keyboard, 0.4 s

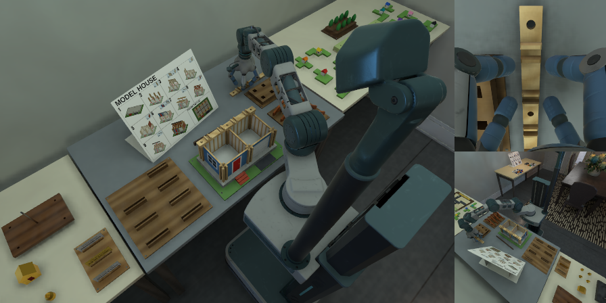R 79 977 1090, 0 100 0, 6 0 100, 53, tips 0 -36 157, 36 0 158, 0 36 157, -36 0 157. Base. Camera 1819, 0 82 57, 100 0 0

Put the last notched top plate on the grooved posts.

> f18
